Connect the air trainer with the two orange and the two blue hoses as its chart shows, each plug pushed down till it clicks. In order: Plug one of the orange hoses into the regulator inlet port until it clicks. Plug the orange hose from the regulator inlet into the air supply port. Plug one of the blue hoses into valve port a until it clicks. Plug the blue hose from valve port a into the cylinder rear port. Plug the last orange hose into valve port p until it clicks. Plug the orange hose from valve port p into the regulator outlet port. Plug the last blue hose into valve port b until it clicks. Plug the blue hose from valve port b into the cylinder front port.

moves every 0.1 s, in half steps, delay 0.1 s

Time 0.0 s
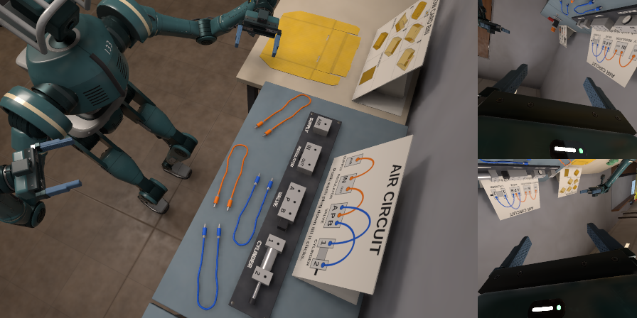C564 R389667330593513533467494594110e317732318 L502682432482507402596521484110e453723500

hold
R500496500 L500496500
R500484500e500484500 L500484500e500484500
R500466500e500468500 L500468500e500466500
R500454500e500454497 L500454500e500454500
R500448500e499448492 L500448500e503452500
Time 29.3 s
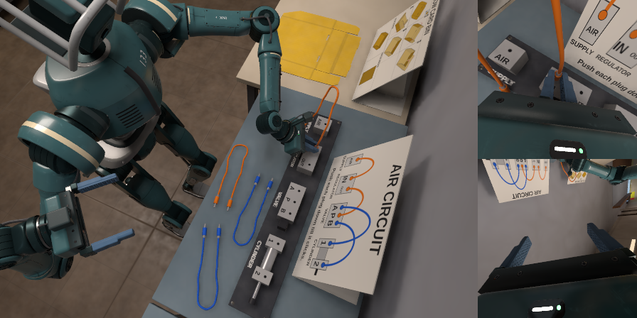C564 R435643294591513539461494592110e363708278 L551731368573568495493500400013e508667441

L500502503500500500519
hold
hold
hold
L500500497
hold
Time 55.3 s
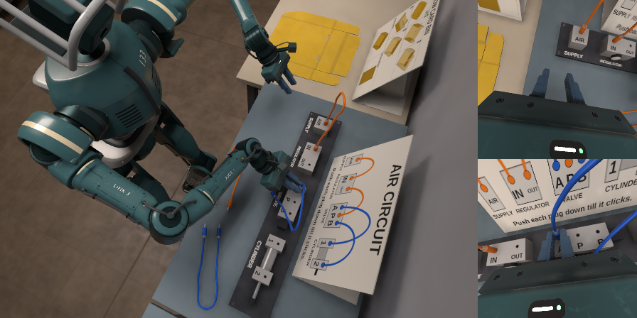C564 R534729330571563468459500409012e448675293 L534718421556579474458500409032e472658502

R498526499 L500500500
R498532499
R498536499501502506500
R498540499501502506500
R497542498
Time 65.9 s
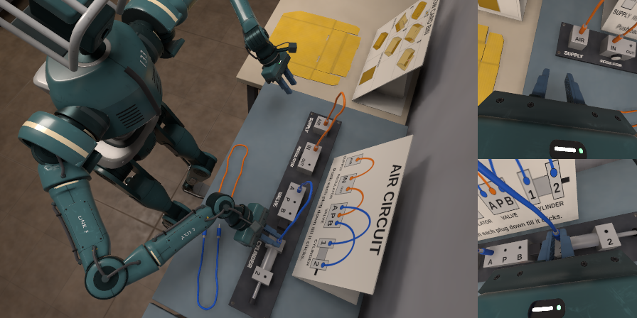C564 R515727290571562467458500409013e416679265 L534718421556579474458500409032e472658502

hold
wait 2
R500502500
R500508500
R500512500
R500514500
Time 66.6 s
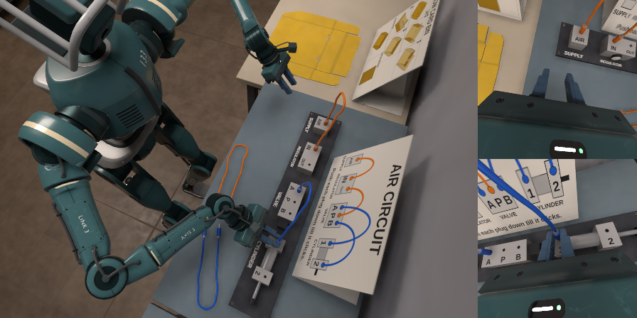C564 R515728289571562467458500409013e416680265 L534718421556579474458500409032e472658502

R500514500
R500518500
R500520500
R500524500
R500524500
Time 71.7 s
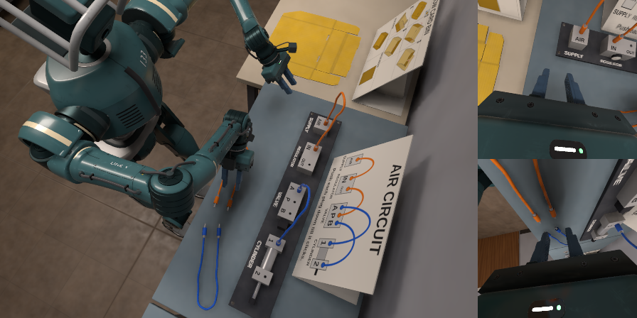C564 R481726333486581443595495470032e456650303 L534718421556579474458500409032e472658502

R496526499
R497512500
R500502500500500500500
R500500500
hold
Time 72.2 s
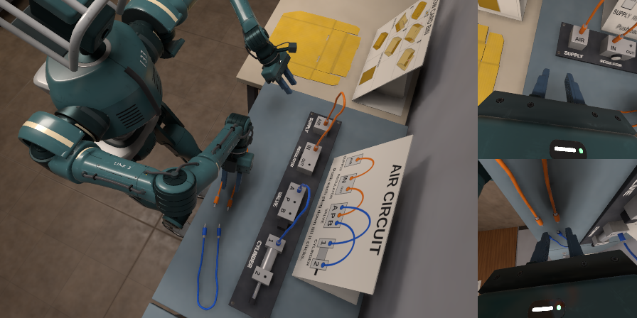C564 R480730332484580443596500472032e456654304 L534718421556579474458500409032e472658502

hold
R499514494
R500528490
R498536483502502501500
R497538480
R494540481
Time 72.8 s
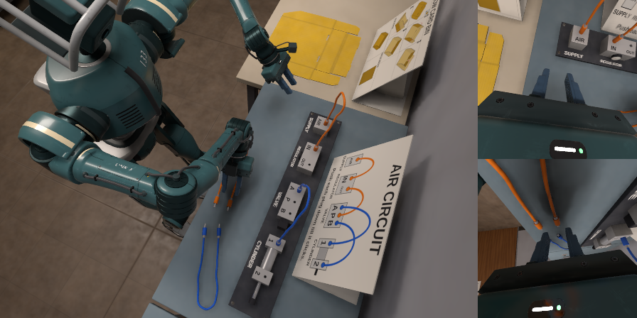C564 R480736330483581443596500472032e456658303 L534718421556579474458500409032e472658502

R495538484
R495534486
R498526489
R498518493
R500512497
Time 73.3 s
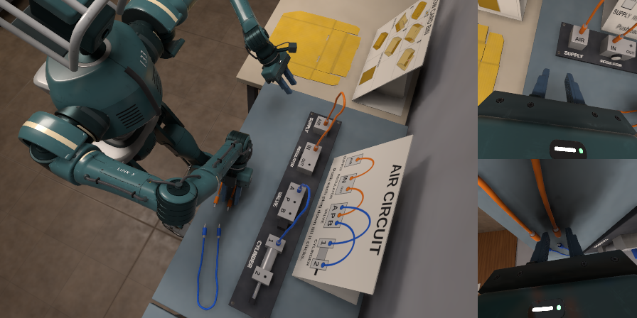C564 R479744326483581443596500472032e455662301 L534718421556579474458500409032e472658502

Re502496504
hold
hold
hold
hold
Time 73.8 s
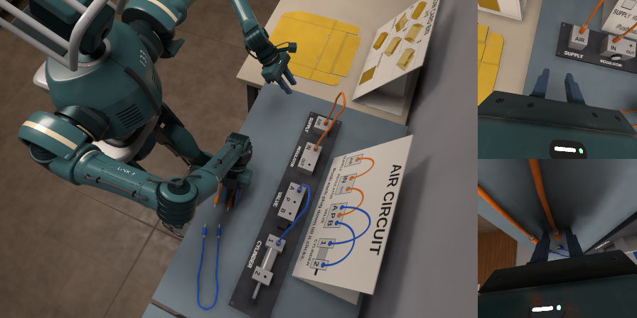C564 R478745326483581443596500472031e455662302 L534718421556579474458500409032e472658502

R500502500500500500469
hold
hold
hold
hold
hold
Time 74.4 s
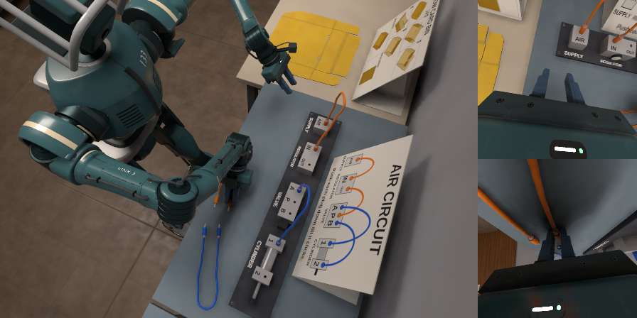C564 R479745326483581443596500472013e455662302 L534718421556579474458500409032e472658502

hold
hold
R500480500
R504458501501502498500
R512436501502506487500
R519428502504510475500
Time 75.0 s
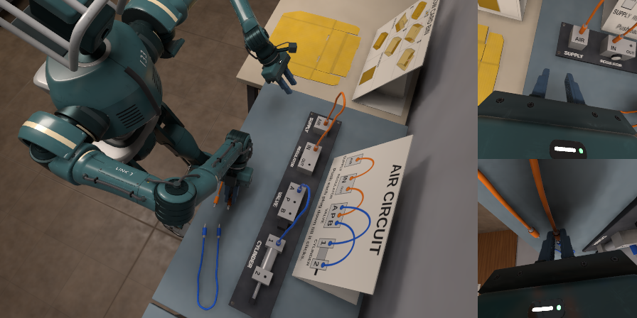C564 R480737326485582444595496470012e455657300 L534718421556579474458500409032e472658502

R524436501506516465500
R529450502510522457500
R532460501514524455500
R534466501516524455500e478474469
R537472500516524455500e479476472
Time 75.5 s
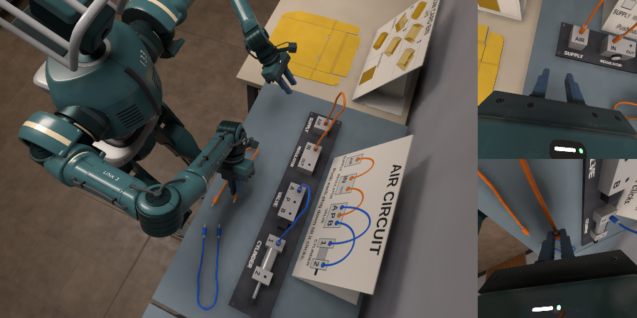C564 R486725326505588452583470453012e451649293 L534718421556579474458500409032e472658502

R539476502519524454500
R542480501521524456500
R543484500522524457500
R546488499526524459500
R547492498528524459500
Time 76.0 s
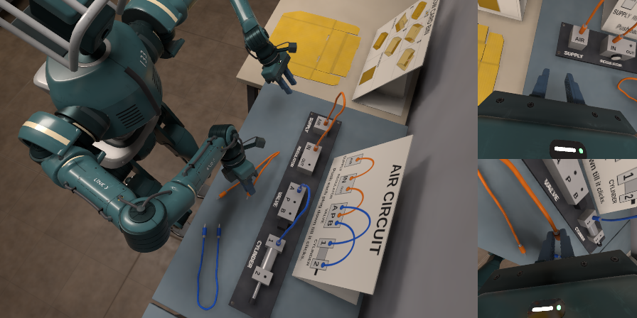C564 R499719327535587466550452428012e444647283 L534718421556579474458500409032e472658502

R547494498528524459500
R547496498530524460500
R545498496532522461500
R545500494533522462500e480534477
R544502495535520464500e478536479 Le501498498
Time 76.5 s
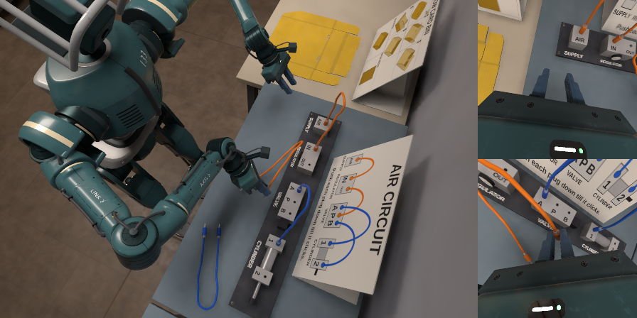C564 R511718325559578480516464408012e438655276 L534718421556579474458500409032e472658502

R544502495536520465500e477546480
R542504494538518466500e474552481
R543506492538516466500e475550484
R546510492532514471500
R550512490524510481500
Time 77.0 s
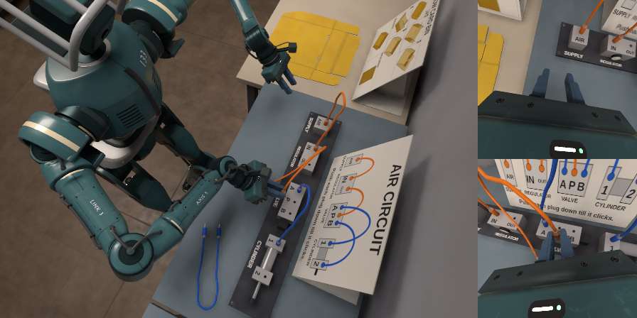C564 R521719324577563491495492400012e433665272 L534718421556579474458500409032e472658502

R544514491513504490500
R535514494
R518508496
hold
R500500500
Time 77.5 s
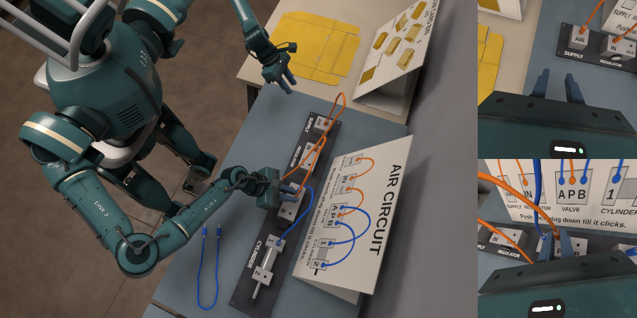C564 R530722322581559494492500400012e434671274 L534718421556579474458500409032e472658502

hold
hold
hold
R500508500
R498518499
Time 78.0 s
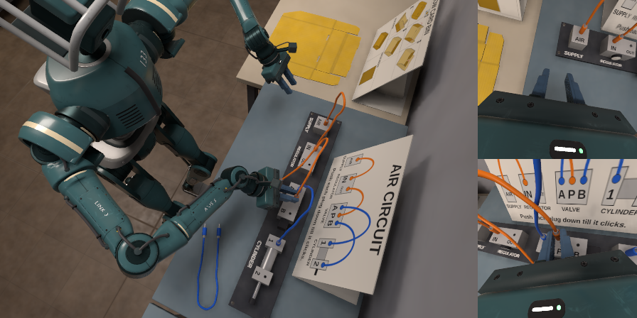C564 R530723322581559494492500400012e434671274 L534718421556579474458500409032e472658502

R498520499
R500514500
R500508500
hold
hold
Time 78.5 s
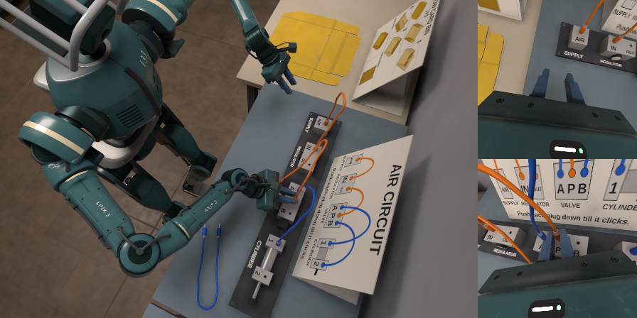C564 R530726322581559494492500400012e434674275 L534718421556579474458500409032e472658502

hold
hold
R500500500
R500506500
R500512500
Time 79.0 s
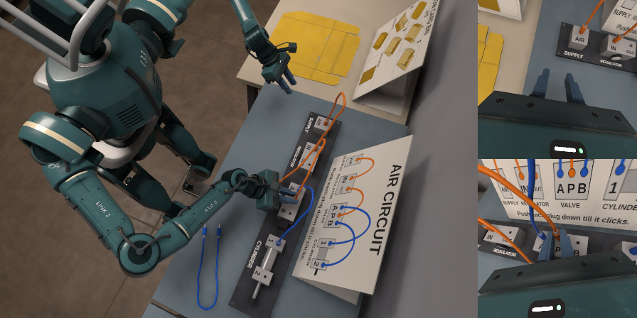C564 R530727321581559493492500400012e434674275 L534718421556579474458500409032e472658502

R500514500
R500514500
R500516500
R500518500
R500522500
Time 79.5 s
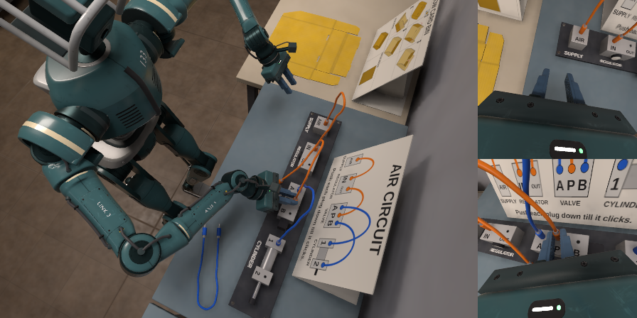C564 R530729321581558493492500400012e434676275 L534718421556579474458500409032e472658502

R500522500
R500526500
R498532499
R498536499502500504500
R498540499
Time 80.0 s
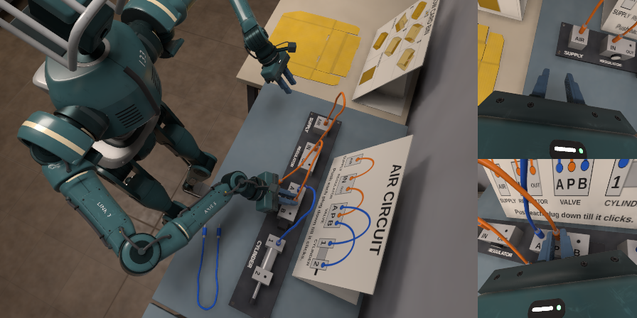C564 R530730321583556493492500400012e433678276 L534718422556579474458500409032e472658502

hold
hold
hold
R498526499
R500514500
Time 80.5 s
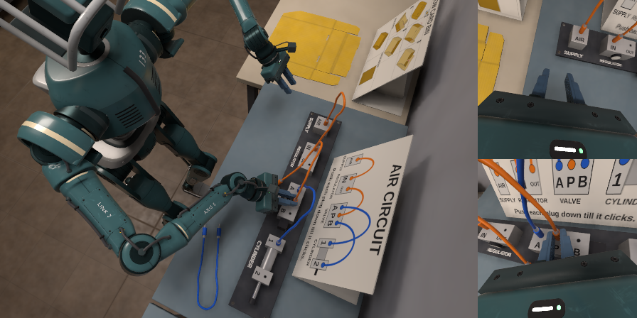C564 R530731321583556494492500400012e433679276 L534718422556579474458500409032e472658502

R500504500
R500502500
hold
hold
hold
R500502500500500500514
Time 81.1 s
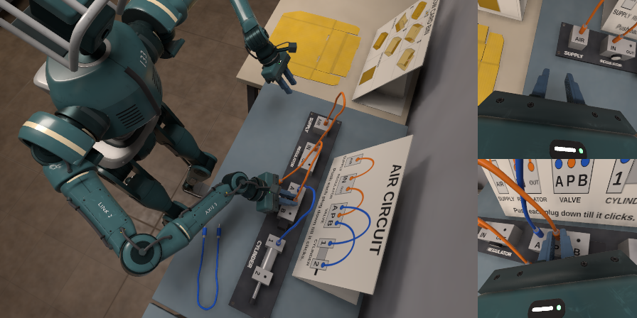C564 R530731321581558494492500400012e433678276 L534718421556579474458500409032e472659502

hold
hold
hold
hold
R490492500
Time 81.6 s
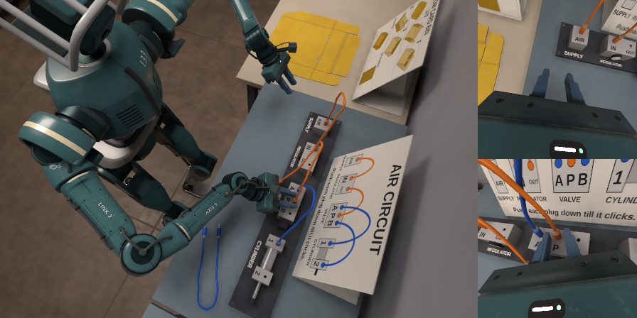C564 R530731321581558494492500400026e433678276 L534718421556579474458500409032e472658502

R477484500
R459472504
R444462505500502503500
R427458510500502510500e476466472
R416458515501502518500e481458476
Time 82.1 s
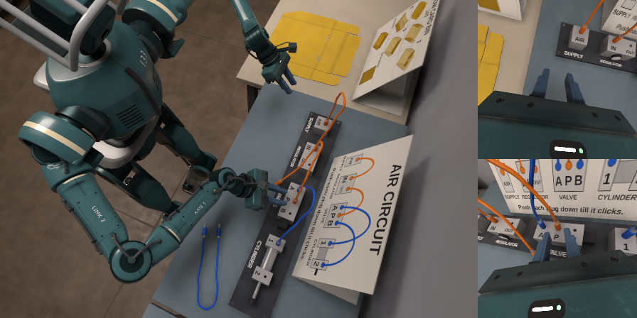C564 R520724322580559493491500400026e429676271 L534718421556579474458500409032e472658502

R411460518504504525500e486460482
R407464520504506528500e489460484
R405468524502506531500e497462490
R407474528502506534500e507466500
R421480526502506534500e514468505
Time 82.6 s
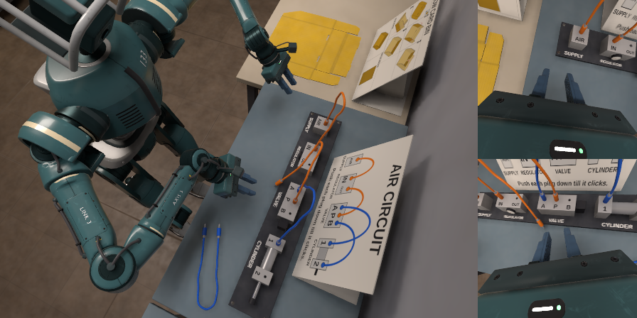C564 R494714329562578492486501401026e426664267 L534718421556579474458500409032e472658502

R440486520503506530500
R463494512502504521500
hold
hold
hold
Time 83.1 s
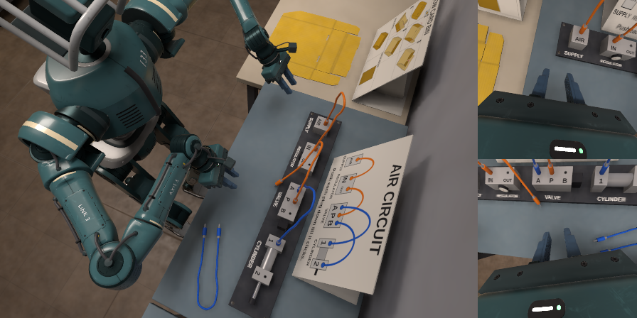C564 R485712332549587492484500401026e428660268 L534718421556579474458500409032e472658502

hold
R520504510497502500506
R542508521493504502500
R563512532486506505500
R576514539481506508500
R585518544477508510500
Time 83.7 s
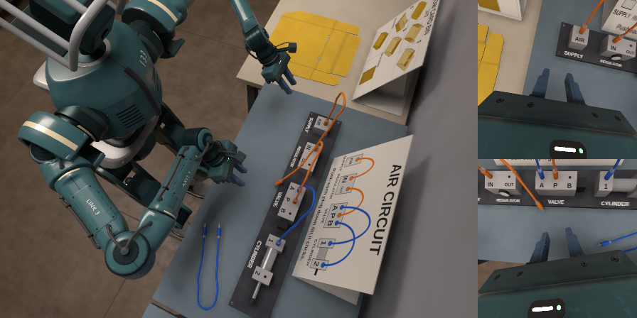C564 R495714337547587484481492402032e441661280 L534718421556579474458500409032e472658502

R586524545475508514500
R575530536475508516500
R558536526480508517500e548504596
R538536513486506512500
R522532504
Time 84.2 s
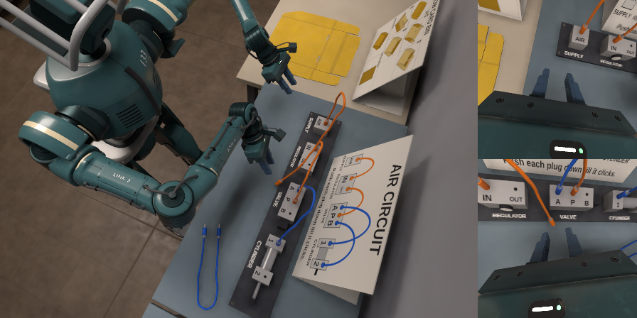C564 R514722346532587463476470408032e457662305 L534718421556579474458500409032e472658502

R508522499497500500500
hold
hold
hold
hold
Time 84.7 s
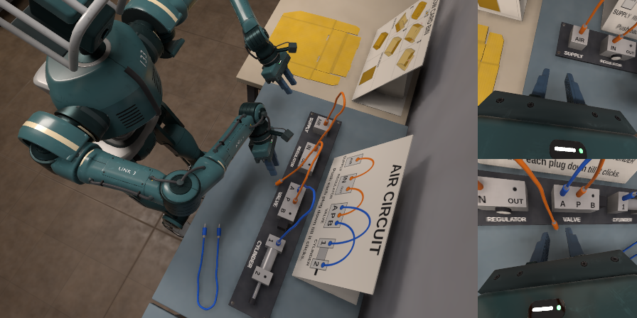C564 R516725346531587461476467409032e457663307 L534718421556579474458500409032e472658502

R504512495501498498500
R509526492501496498500
R512538487501492498500
R514542485502490497500
R514544485
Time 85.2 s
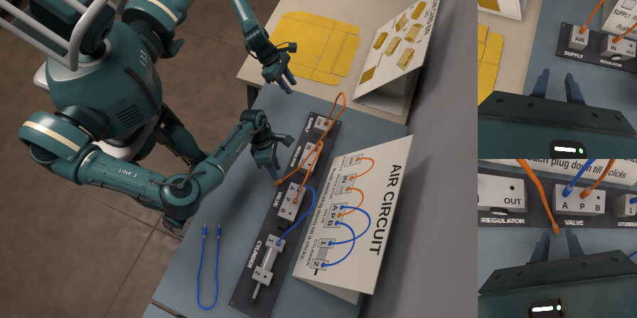C564 R518732343534587463480469407032e456667305 L534718421556579474458500409032e472658502

R512542487501496498500
R509536492
R505528494
R505518496
R504512498
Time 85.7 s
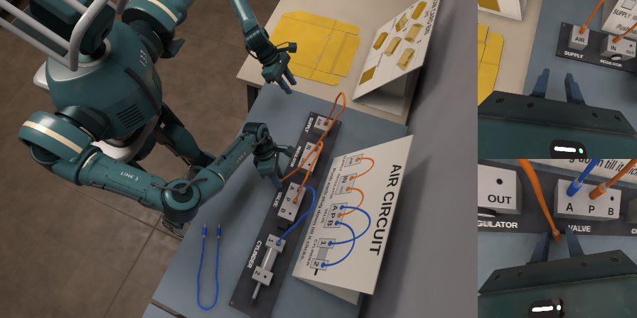C564 R520741341535586464482469407032e455672305 L534718421556579474458500409032e472658502

hold
hold
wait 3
R500500500500500500468
hold
hold
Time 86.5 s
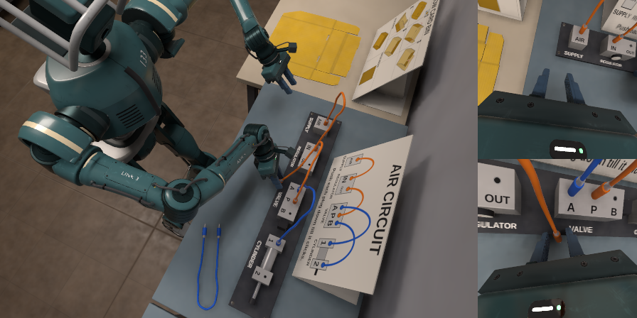C564 R520742341535586464482469407024e455672305 L534718421556579474458500409032e472658502

hold
hold
hold
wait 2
R500498500
R500482500e502484497
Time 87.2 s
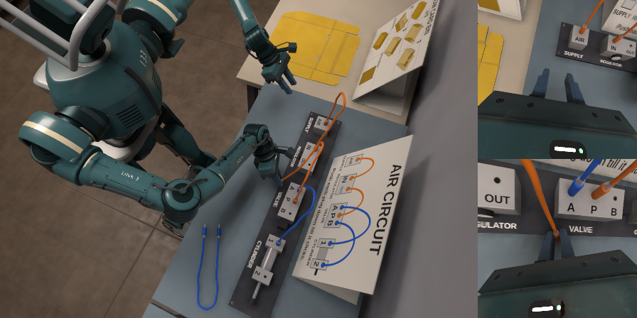C564 R520742341535586464482469407013e455672305 L534718421556579474458500409032e472658502

R500462503501500498500e502472491
R501438508502498494500
R501424518507496488500
R508420533512492474500
R516430545515488464500
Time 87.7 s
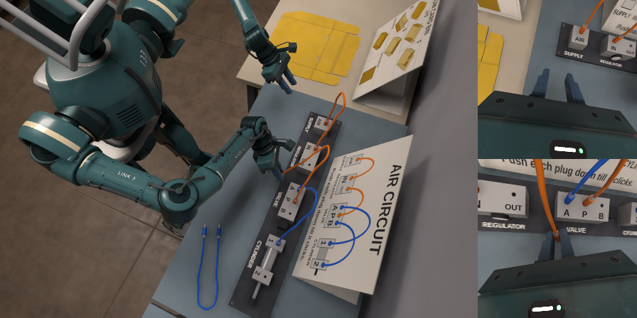C564 R521727344542585468482474405013e455664301 L534718421556579474458500409032e472658502

R532450547517486458500e495488486
R546470542516486455500
R559490532516486455500
R566504519515486456500
R568514506512490467500
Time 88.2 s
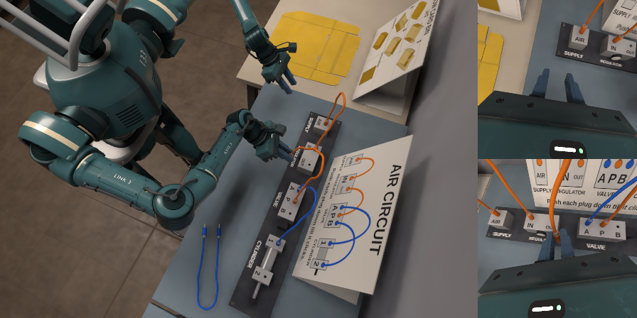C564 R532718354575565487488494401013e453667298 L534718421556579474458500409032e472658502

R562518497507494478500
R550518493504496488500e503516512
R535514494
R519508494
hold
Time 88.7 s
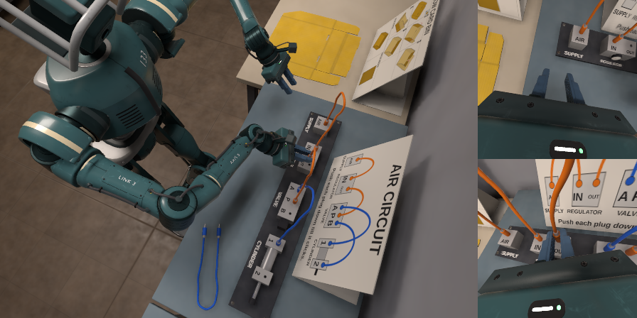C564 R545722354584554494492501400013e454672301 L534718421556579474458500409032e472659502

hold
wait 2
R501508498
R504514498500500497500
R503516500
R500514500
